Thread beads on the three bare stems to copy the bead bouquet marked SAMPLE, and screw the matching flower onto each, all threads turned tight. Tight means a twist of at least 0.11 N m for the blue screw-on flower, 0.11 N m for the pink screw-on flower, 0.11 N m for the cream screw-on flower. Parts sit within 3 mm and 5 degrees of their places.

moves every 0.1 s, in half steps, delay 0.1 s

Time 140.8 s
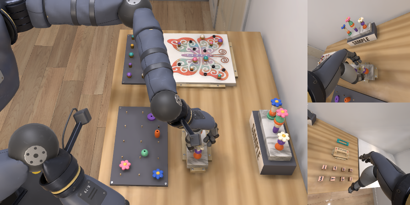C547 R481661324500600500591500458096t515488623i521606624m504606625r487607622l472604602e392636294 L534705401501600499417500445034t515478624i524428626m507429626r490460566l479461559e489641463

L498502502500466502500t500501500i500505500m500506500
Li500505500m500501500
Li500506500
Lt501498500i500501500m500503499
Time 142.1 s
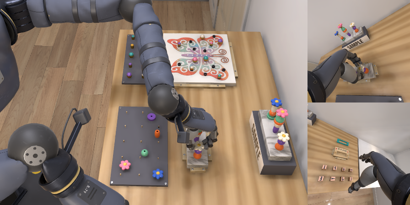C547 R481661324500600500591500458096t515488623i521606624m504606625r487607622l472604602e392636294 L533705401500600500401500485024t515475624i523436625m506436625r491460560l479461554e489639474

L498500500498604502500r500499498l500499498
L498500502498594502500e489494555
L500500502498582500500
L500500502500572500500r499499499l500499499
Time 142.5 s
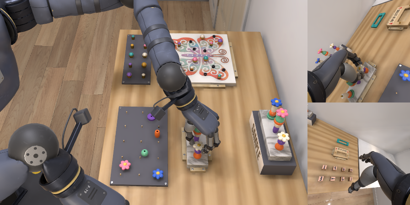C547 R481662324500600500591500458096t515488623i521606624m504606625r487607622l472604602e392636294 L533705401500600501418500557024t515474624i523435625m506435626r491460558l479460552e487638489

L500500502500566502500t500491498i499505499m500506498
L502500502498562502500t500497500i500502500m500502500r500499500l500500501
L502500502498548500500t500501500i500499500m500499500r501501501l500501501
L500500502498502500500t500502500i500498500m500497500e498496502
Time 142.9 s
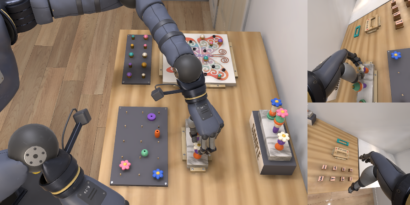C547 R481661324500600500591500458096t515488623i521606624m504606625r487607622l472604602e392636294 L533705401500600501456500590025t515475624i523435625m506435626r490459557l478459551e487642492

L500500502500458502500t499503500i500497500m500496500e500466498
L500500502500436502500t500504500i500495500m500495500e500472498
L498500500500432500500t500502500i500495500m500495500r499500503l500500502e502504496
L500500498500430500500r499501504l501501505
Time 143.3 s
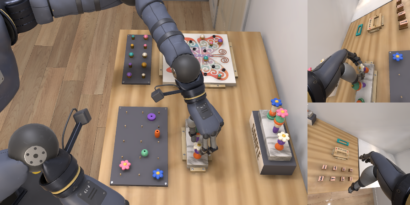C547 R481661324500600500591500458096t515488623i521606624m504606625r487607622l472604602e392636294 L533705401499600500440500580032t515478624i524431626m506431626r491460558l478460552e487639492

L502500500500420500500
L502498498500408498500r500499504
L500498498502398498500m500500499r500499504l500500502
L498500498502392500500l500500502e512502409
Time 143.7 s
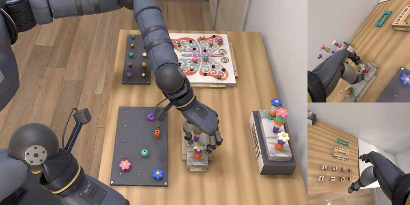C547 R481661324500600500591500458096t515488623i521606624m504606625r487607622l472604602e392636294 L533705401500600500406500534036t515479624i524428626m506427626r490460562l479461557e488640487

L500500498500388500500
L500500498500386500500r500500501l500500502e501510394
L498500500502396502500t500495500i500506500m500504500
L498500500502416502500
